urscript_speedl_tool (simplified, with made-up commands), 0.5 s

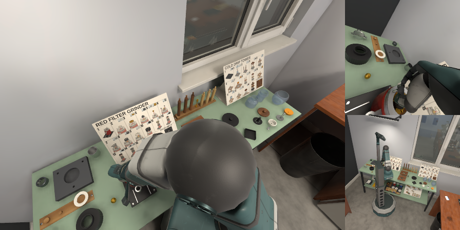R -224 688 146, 0 100 0, -92 0 38, 2, tips 18 34 106, 18 59 107, 7 45 64. Base. Head 19 54. Camera 861, 0 81 58, 100 0 0

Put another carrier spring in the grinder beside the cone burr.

speedl(in_tool([-0.008, 0.003, 0.022, 0.00, 0.00, 0.02]), a=5)
rq_move(253)
set_thumb([0.000, 0.000, 0.000])
set_index([0.000, 0.000, 0.000])
set_middle([0.000, 0.000, 0.000])
set_base([0.000, 0.000, 0.000])
set_head([0.00, 0.00])
